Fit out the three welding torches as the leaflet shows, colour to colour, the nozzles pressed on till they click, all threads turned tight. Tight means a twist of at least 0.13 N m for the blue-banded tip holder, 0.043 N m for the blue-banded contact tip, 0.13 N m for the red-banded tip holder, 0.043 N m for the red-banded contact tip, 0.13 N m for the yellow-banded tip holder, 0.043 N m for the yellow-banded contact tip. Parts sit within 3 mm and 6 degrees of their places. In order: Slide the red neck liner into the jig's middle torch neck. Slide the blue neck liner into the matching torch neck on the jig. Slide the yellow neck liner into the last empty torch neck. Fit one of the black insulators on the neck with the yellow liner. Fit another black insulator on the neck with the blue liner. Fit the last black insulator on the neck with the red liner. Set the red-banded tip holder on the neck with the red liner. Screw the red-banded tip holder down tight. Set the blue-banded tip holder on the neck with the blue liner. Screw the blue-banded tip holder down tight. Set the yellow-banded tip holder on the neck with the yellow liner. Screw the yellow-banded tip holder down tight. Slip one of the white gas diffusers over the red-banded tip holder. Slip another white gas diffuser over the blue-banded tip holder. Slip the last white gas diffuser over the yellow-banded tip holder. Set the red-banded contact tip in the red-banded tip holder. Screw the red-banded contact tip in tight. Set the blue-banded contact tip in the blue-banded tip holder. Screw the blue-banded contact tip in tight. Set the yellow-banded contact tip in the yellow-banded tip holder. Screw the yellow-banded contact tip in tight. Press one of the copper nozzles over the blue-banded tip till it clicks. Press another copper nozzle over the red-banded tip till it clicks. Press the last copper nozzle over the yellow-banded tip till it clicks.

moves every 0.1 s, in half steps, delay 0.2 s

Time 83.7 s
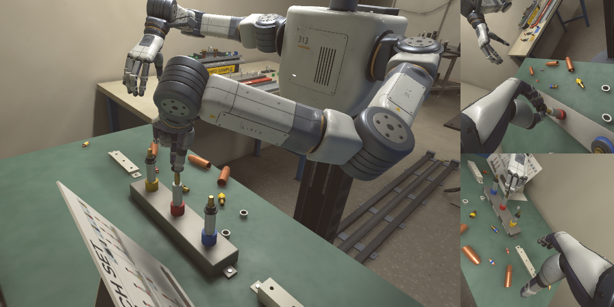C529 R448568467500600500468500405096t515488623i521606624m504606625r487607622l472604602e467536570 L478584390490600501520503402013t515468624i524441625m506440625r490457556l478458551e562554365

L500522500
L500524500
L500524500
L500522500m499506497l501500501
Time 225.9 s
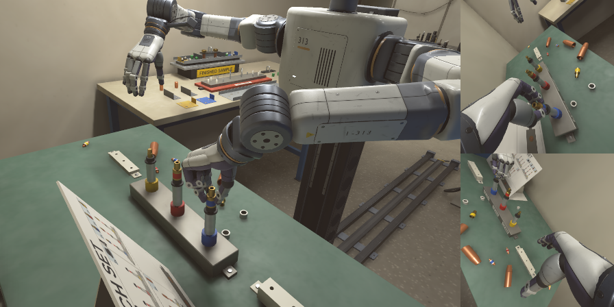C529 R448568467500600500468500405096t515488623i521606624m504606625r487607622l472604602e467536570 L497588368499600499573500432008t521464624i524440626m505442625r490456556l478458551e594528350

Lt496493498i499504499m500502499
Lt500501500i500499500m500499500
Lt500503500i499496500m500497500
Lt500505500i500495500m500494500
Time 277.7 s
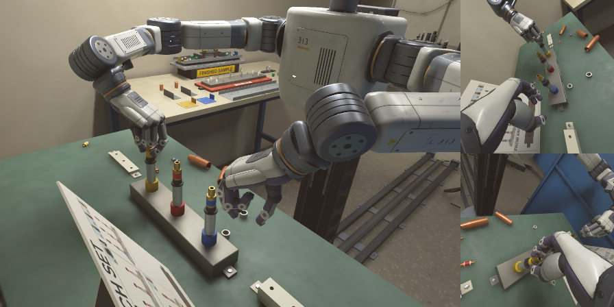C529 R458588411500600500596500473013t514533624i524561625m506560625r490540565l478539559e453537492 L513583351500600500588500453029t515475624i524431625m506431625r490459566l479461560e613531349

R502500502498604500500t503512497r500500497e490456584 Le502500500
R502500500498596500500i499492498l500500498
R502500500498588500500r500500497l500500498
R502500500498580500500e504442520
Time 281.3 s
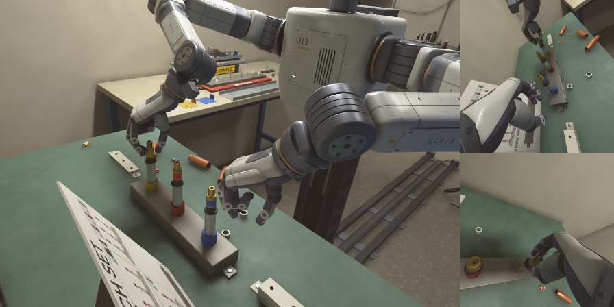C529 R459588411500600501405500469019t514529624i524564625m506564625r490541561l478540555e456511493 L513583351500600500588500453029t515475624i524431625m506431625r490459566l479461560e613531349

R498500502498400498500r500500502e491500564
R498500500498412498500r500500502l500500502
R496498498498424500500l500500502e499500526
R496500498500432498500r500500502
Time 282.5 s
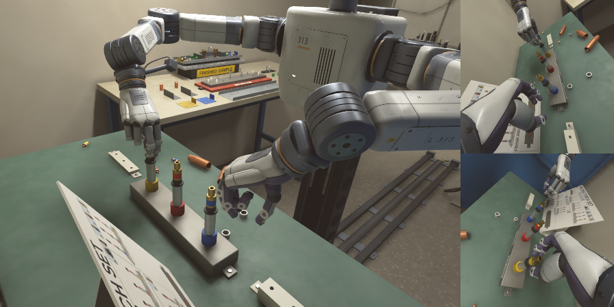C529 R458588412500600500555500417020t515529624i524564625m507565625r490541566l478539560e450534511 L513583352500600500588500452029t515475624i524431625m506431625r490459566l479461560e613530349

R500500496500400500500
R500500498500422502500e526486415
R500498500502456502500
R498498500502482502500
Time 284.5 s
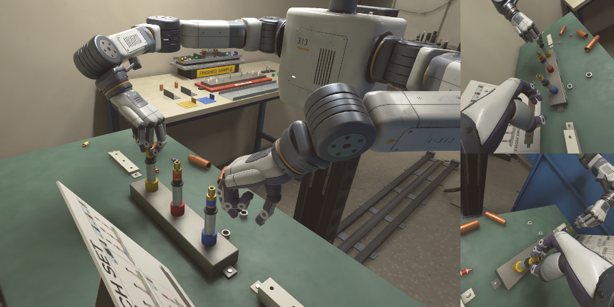C529 R458588411500600500591500459011t515534624i524560625m506560624r490541562l479539556e453536495 L513583352500600500588500453029t515475624i524431625m506431625r490459566l479461560e613531349

R502500500498568500500e489480562
R500500500500566500500t502512496r500501497l500500498
R502500500500566500500t503514495i498493497m500495498l500501498
R502500500500568500500t502512497i498493498m500496499r500501498
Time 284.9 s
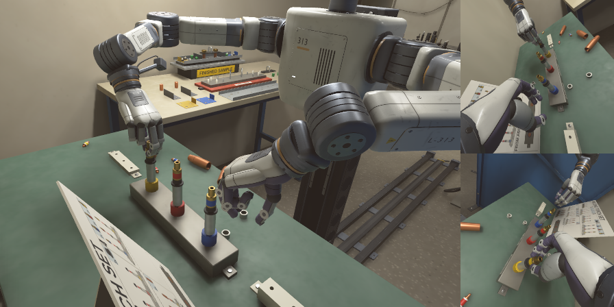C529 R458588412500600500562500422011t514533624i524559625m506560624r490541559l479540554e450535508 L513583352500600500588500453029t515475624i524431625m506431625r490459566l479461560e613530349

R502500500498568500500l500501498e501460528
R500498500500568500500t503514496i499492498r499501499
R500500500500568500500t503513495i499493497m500496498
R502500498500568500500t503514495i498491497m500494497
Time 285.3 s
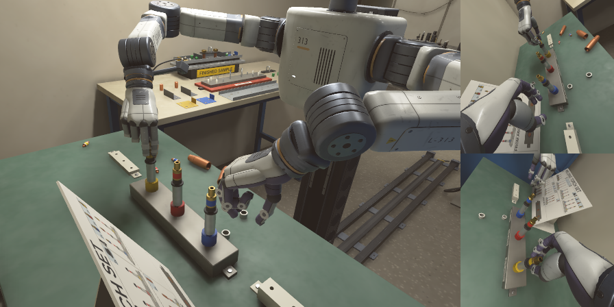C529 R459588412499600500519500402011t514533624i524559626m506560625r490542557l478541551e450528515 L513583352500600500588500453029t515475624i524431625m506431625r490459566l479461560e613530349

R502500500500566500500t503512496i498492497m500495498r500501499
R502500500500568498500t504514495
R502500500500568500500t504516495i498491497m500494498e503486474
R502500498500568500500t504517494m500493497
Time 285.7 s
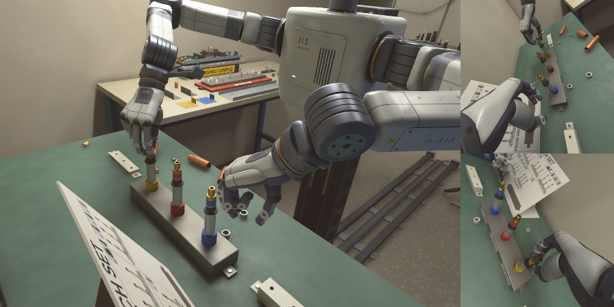C529 R459588412500600500473500404011t514534624i524559625m506560625r490543556l478542551e450521515 L513583351500600500588500453029t515475624i524431625m506431625r490459566l479461560e613530349

R500500498500570500500i498490497
R500500498500570500500
R500500498502568500500e511494440
R500500498502568500500
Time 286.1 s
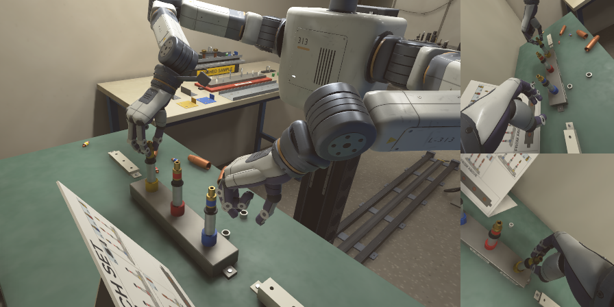C529 R459588412500600499432500427010t514534624i524559626m506560625r490543556l478542551e451520509 L513583352500600500588500453029t515475624i524431625m506431625r490459566l479461560e613530349

R500500498502570500500
R500500500502566500500e517496438
R500500500502552500500t507517494 Le502506500
R500500502502536500500
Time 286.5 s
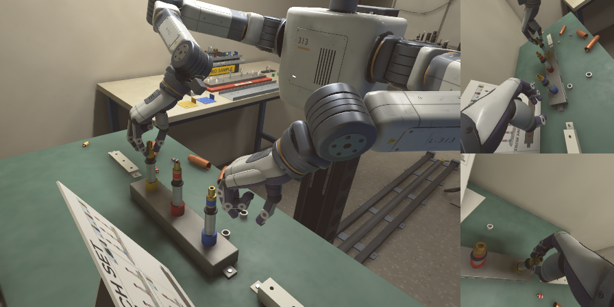C529 R459588411500600499406500466010t513534624i524558625m506561625r490543556l478542551e453519498 L513583351500600500588500453029t515475624i524431625m506431625r490459566l479461560e613530349

R500500502502526500500
R500500502500490500500t508517495m499491496
hold
hold
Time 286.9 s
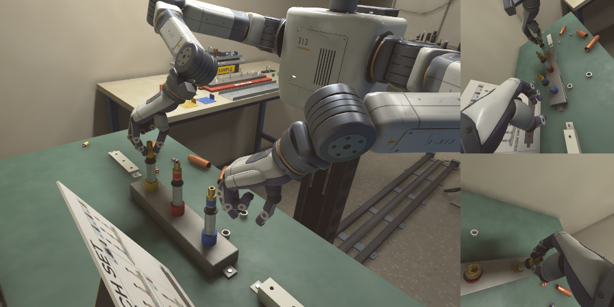C529 R459588411500600500401500489010t512534623i524558625m507561625r490543556l478542551e455519490 L513583351500600500588500453029t515475624i524431625m506431625r490459566l479461560e613531349

hold
hold
Rt504509497i499495498m500495498
Rt500501500i500499500m500499500
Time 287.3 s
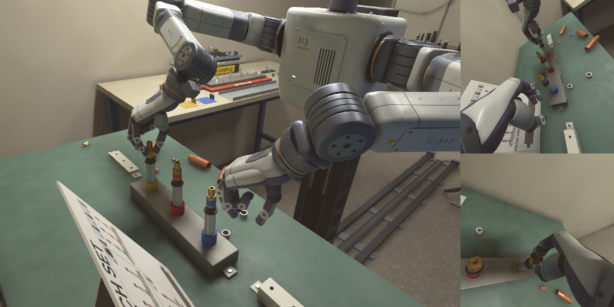C529 R459588411500600500402500480010t514535624i524558626m506561625r490543556l478542551e455519492 L513583351500600500588500453029t515475624i524431625m506431625r490459566l479461560e613531349

R498500502502492500500t500498500i500502500m500502500
R498500502502480500500t500496500i500504500m500504500
R498500502500464500500t500496500i500505500m500505500e491494534
R500500502498452500500t500497500m500502500
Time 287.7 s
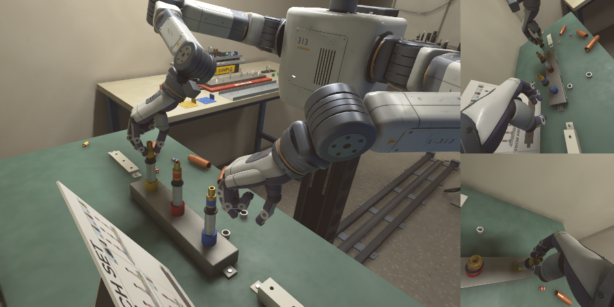C529 R459588411500600500403500476014t514532624i525560626m506562625r490543556l478542551e454519493 L513583351500600500588500453029t515475624i524431625m506431625r490459566l479461560e613531349

R500500502498444500500i500504500r500499502l500499501
R500502502500444500500t501499500i499502500r500496503l501498505
R500500500500452500500t501499500r500499505l500499504e493500540
R500498498500462500500r500499503l501498504
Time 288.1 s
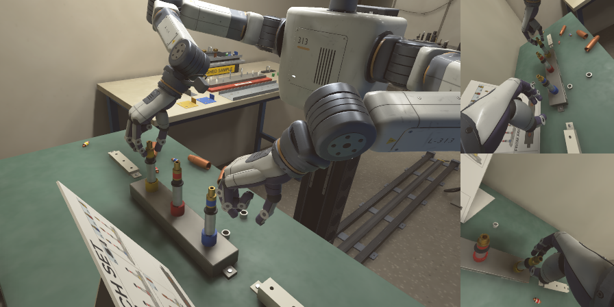C529 R459588412500600500417500445021t514529624i525565626m506565625r490542557l478541551e452519501 L513583352500600500588500453029t515475624i524431625m506431625r490459566l479461560e613531348

R500498498500478500500r500501505l500499504
R500500500r500499505l501499504
Rl500501503
Rr500500502l501500502
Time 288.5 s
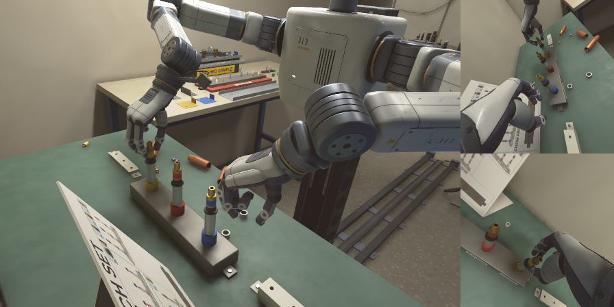C529 R459588412499600501431500427022t515529624i524566626m506565625r490541562l478539557e451519507 L513583352500600500588500453029t515475624i524431625m506431625r490459566l479461560e613531349

Rt500504500i500494499m500495500r500500501
Rr500500501
Rt500504500i500494500m500495500
Rt500504500i500498500m500495500
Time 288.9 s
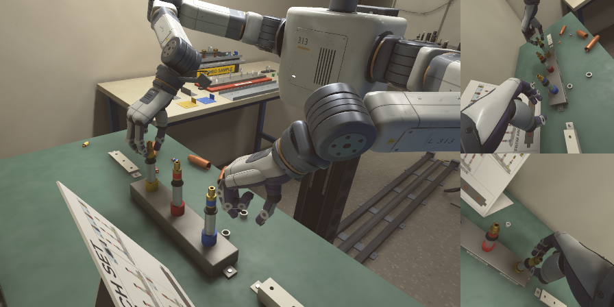C529 R459588412499600500431500427018t515530624i524563625m506563625r490540565l479539560e451519507 L513583351500600500588500453029t515475624i524431625m506431625r490459566l479461560e613531349

Rt501500500i499500500m500499500
Rt501510497i499495498m500495498r500500499l500501499
Rt502521492i498490496m500491495r500500497l500500497
Rt502523491i498489496m499489494l501500497
Rt502523491i498488496m499488494r500500497l501500497
R500500500r500500497l501501497
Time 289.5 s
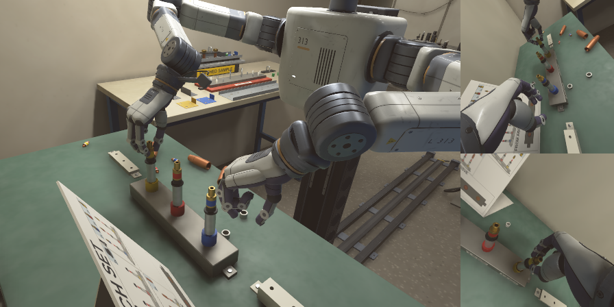C529 R459588412500600500431500428011t515534624i523560625m506560625r490540565l479539559e451519507 L513583351500600500588500453029t515475624i524431625m506431625r490459566l479461560e613531348

Rt502523491i498487496
Rt503524491r500500497l500500498
Rt503524490i498487495r500501497l500500498
R500500500500506500500t503525490m500488495l500500498
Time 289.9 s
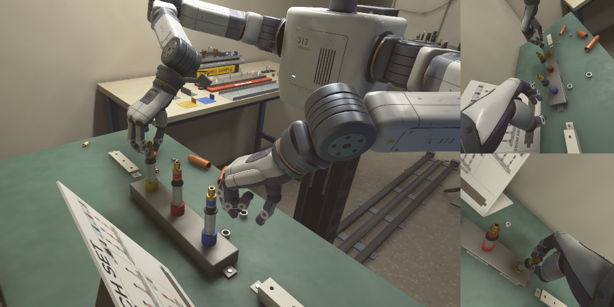C529 R459588412499600500431500428010t515534624i523559625m505559625r490540561l479540555e451519507 L513583351500600500588500453029t515475624i524431625m506431625r490459566l479461560e613531349

R500500500500510500500m500488494r500501498l500501498
R500500500500516500500m500487494r500501498
R500500500500522500500
R500500500500526500500
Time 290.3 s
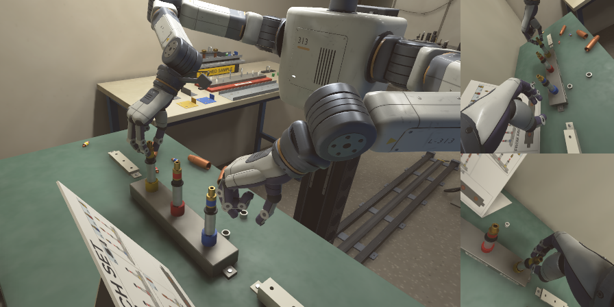C529 R459588412499600500429500430010t515534624i524559625m506559625r490541558l479540553e451519506 L513583351500600500588500453029t515475624i524431625m506431625r490459566l479461560e613531348

R500500500500526500500t504526489r499501499l500501499
R500500500500524500500
R500500500500524500500e506492478
R500500500500526500500
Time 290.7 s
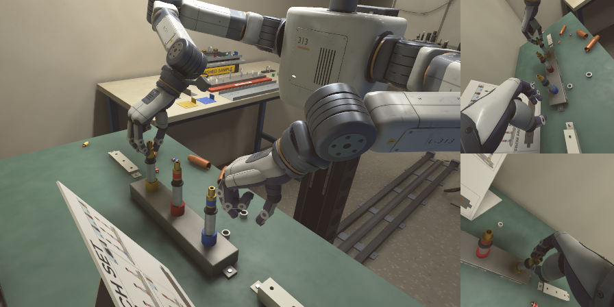C529 R459588411499600500418500443010t513534624i524558625m507560625r490542557l479541552e452519503 L513583351500600500588500453029t515475624i524431625m506431625r490459566l479461560e613531348

R500500500500526500500
R500500500500526500500t508525489r500501499 L500500500
R500500500500524500500
R500500502500524500500
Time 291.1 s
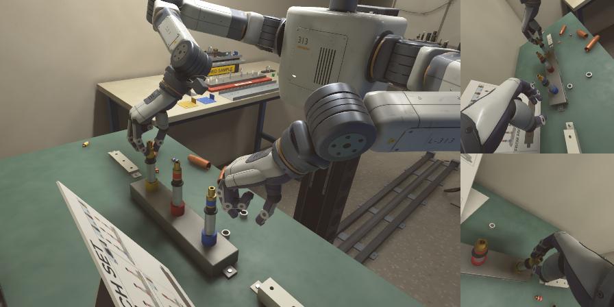C529 R459588411500600500409500458009t511535623i524558625m507560625r490542556l478542551e453519498 L513583351500600500588500453029t515475624i524431625m506431625r490459566l479461560e613531348

R500500502502524498500t511525490m499485493
R500500500502520498500
R500500500500514500500
R500500502500510500500
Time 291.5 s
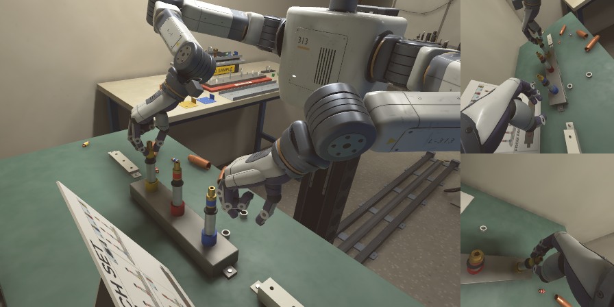C529 R459588411500600500404500473009t510535623i524558625m507560625r490543556l478542551e454519494 L513583351500600500588500453029t515475624i524431625m506431625r490459566l479461560e613531349

R500500502500508500500t512525489
R500500502500508500500
R500500502500508500500
R500500500500510500500t513525489m498485492e504494492
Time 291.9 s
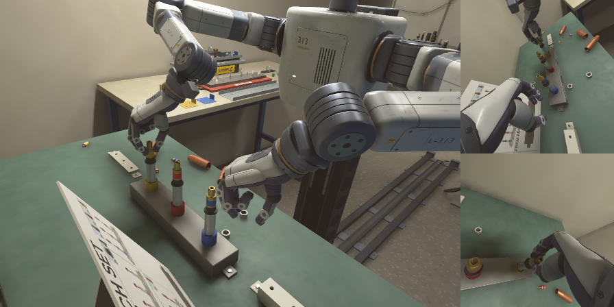C529 R459588411500600500402500481009t511535623i524558625m507560625r490543556l478542551e455519492 L513583351500600500588500453029t515475624i524431625m506431625r490459566l479461560e613531349

R500500500502510500500
R500500500502510500500
R500500502500508498500
R500500502500510498500
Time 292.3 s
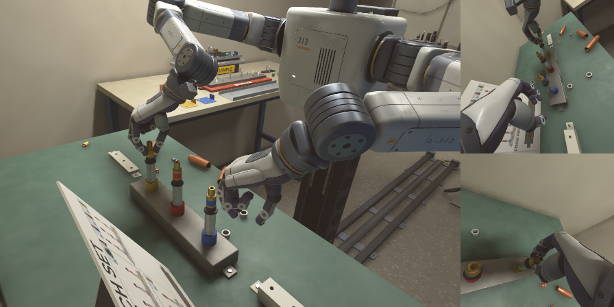C529 R459588411499600500401500487009t512535623i524558625m505560625r490543556l478542551e455519490 L513583351500600500588500453029t515475624i524431625m506431625r490459566l479461560e613531349

R500500502500510500500t506524490i497488495m501486493
R500500502500510500500
R500500502500508500500
R500500502500510500500
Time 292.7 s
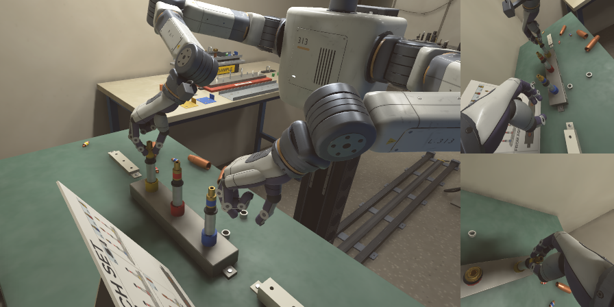C529 R459588411500600500400500493008t518535623i524558625m505560625r490543556l478542551e456519489 L513583351500600500588500453029t515475624i524431625m506431625r490459566l479461560e613531349

R500500502500510500500t505524490m499485493
R500500502500510500500
R500500502500510500500
R500500504500516500500
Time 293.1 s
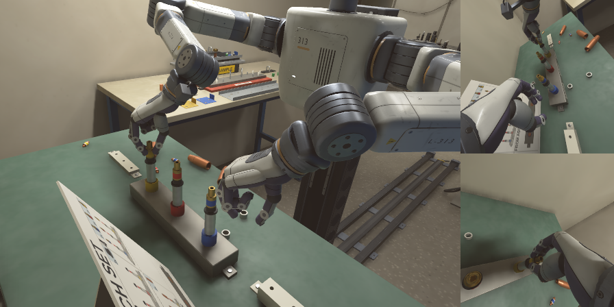C529 R459588411500600500400500499009t517535623i524557625m506560625r490543556l478542551e456520488 L513583351500600500588500453029t515475624i524431625m506431625r490459566l479461560e613531349

R500500504500520500500
R500500504500518500500t502524490m501483492
R500500506500514500500
R502500506500510498500t498522491
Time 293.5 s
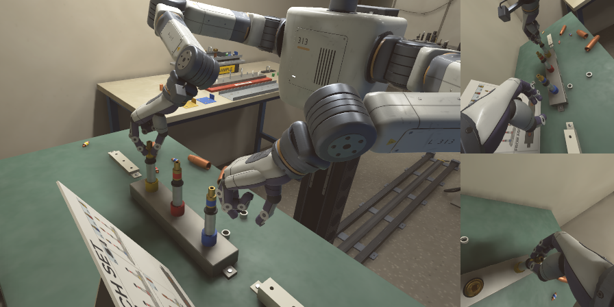C529 R459588411500600500400500508006t521537623i524556624m505560625r490543556l478542551e457520485 L513583351500600500588500453029t515475624i524431625m506431625r490459566l479461560e613531348

R502500504502510498500
R502500504502510500500t497523490i498491496m497484492
R502500506500508500500
R502500506500506500500i498492497m497482491
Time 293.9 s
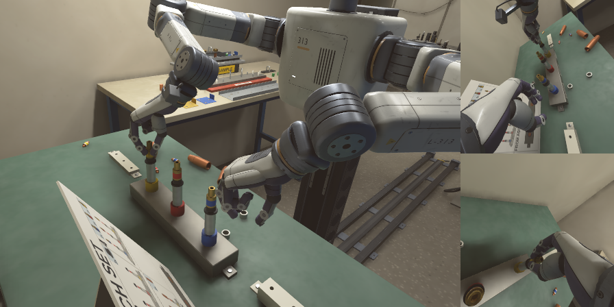C529 R459588411500600500401500516007t520536623i524555624m509561625r490543556l478542551e458521484 L513583351500600500588500453029t515475624i524431625m506431625r490459566l479461560e613531349

hold
hold
R500498502500500500500
Rt498523490i498493497
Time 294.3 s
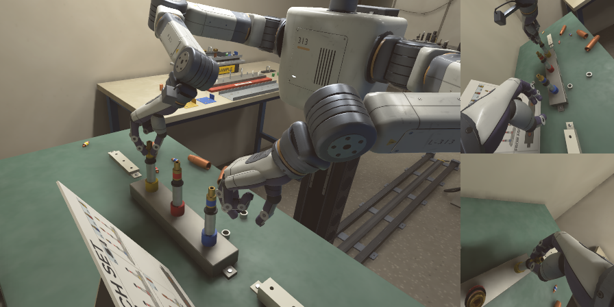C529 R459588411500600500402500520006t519536623i524554624m506561626r490543556l478542551e458521483 L513583351500600500588500453029t515475624i524431625m506431625r490459566l479461560e613531348

hold
hold
R500500502
Rt497523490m500481490
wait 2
Rt497524490i498495498m495483492
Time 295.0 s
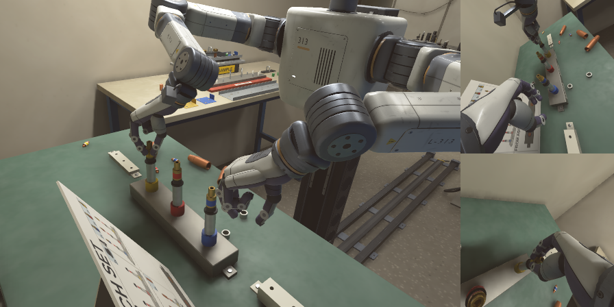C529 R459588410500600500402500520006t518536623i524554624m507561626r490543556l478542551e458521482 L513583351500600500588500453029t515475624i524431625m506431625r490459566l479461560e613531349

Rm494481491
hold
hold
R502500506t499518493i499497499m500484493
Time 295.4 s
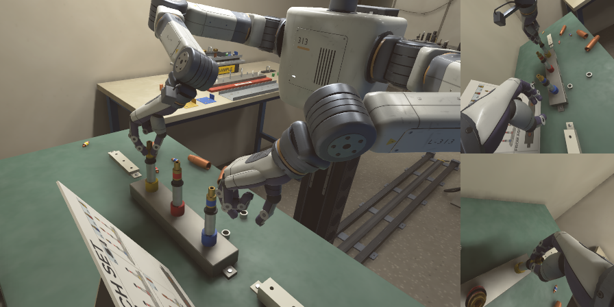C529 R459588410500600500402500520007t516536623i523554624m506562626r490543556l478542551e458521482 L513583351500600500588500453029t515475624i524431625m506431625r490459566l479461560e613531348

R502500508500498500500t499506498i500499500m500495498
R502500508500492500500t500499500i500501500m500501500
R502500508502480500500t500497500i500503500m500503500
R502500508502464500500t499495500i500505500m500505500
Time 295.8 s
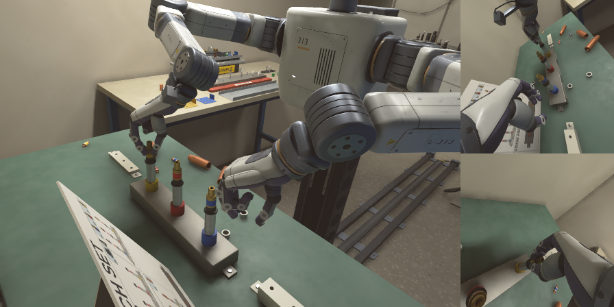C529 R459588410500600500402500519008t516536624i523554624m506562626r490543556l478542551e458521482 L513583351500600500588500453029t515475624i524431625m506431625r490459566l479461560e613531349

R500500506500450500500t498494500i500508500m500504499r500498504l500499504
R498500506500444498500i500509501r500499504l500499503
R498500504500444500500t499497501i500508501m501499500r500498507l501498506e485490548
R500498500498450500500i500503501m501498500l500499503
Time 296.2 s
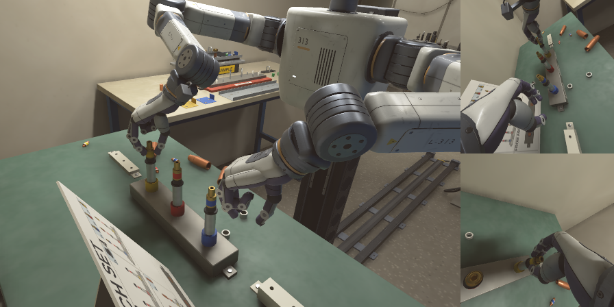C529 R459588411500600501400500492019t516530624i524562624m505567625r490542558l478541553e456521488 L513583351500600500588500453029t515475624i524431625m506431625r490459566l479461560e613531349

R502498498498462500500r500500504l500500503
R500500500500478500500i500498500r500500502l500500502
R500500500r500500502
Rr500500502
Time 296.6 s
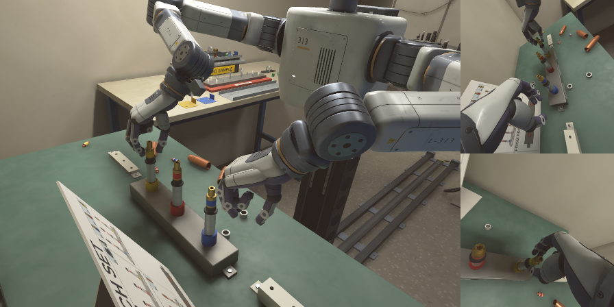C529 R459588411500600500407500463023t515528625i524567625m506566625r490541563l478540557e453520496 L513583352500600500588500453029t515475624i524431625m506431625r490459566l479461560e613531349

Rr500500502l501500501
Rt500506500i500495500m500495500
hold
Rt500506500i500495500m500495500
Rt500505500i500495500m500499500
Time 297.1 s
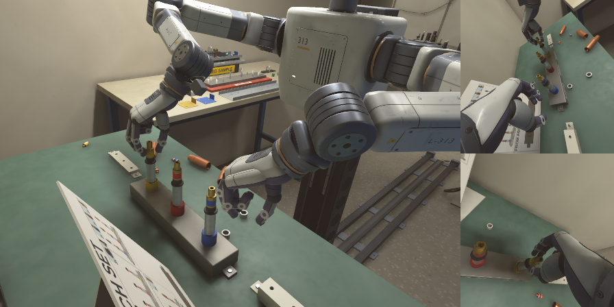C529 R459588411500600500408500460018t515530625i524563625m506563625r490541566l479539559e453520497 L513583351500600500588500453029t515475624i524431625m506431625r490459566l479461560e613531349

Rt500500499i500495500
Rt500507498i499498499m500496498
Rt502517494i498493497m499491496r500500498l500500498
R500500500500506500500t502522492i498491496m499489495r500500497
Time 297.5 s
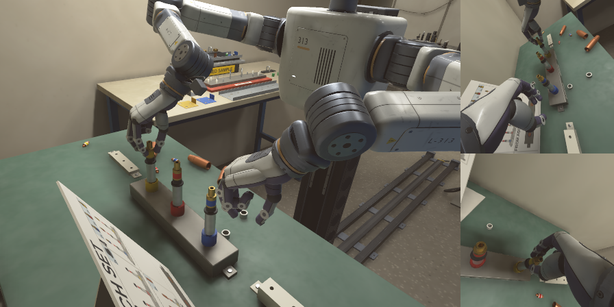C529 R459588411500600500408500460014t515532625i524559626m507562626r490541566l479540559e453520497 L513583351500600500588500453029t515475624i524431625m506431625r490459566l479461560e613531349

R500500500500510500500l501500497
R500500500500518500500r500500497
R500500500500522500500r500500497l501501498
R500500500500524500500l500500498
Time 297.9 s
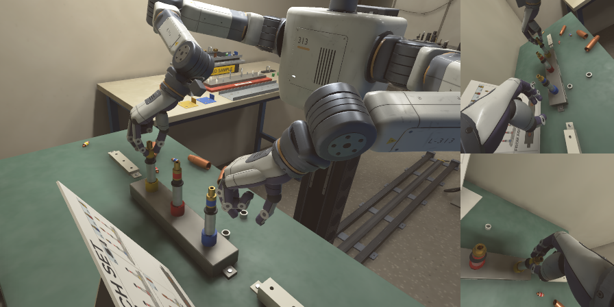C529 R459588411500600500407500464010t515534624i524559625m506561625r490541563l479540557e453520496 L513583351500600500588500453029t515475624i524431625m506431625r490459566l479461560e613531349

R500498500500524500500r500500497l500500498
R500498500500526500500e508496478
R500500500500526500500t503519493r500501497l500501498
R500498500500526500500
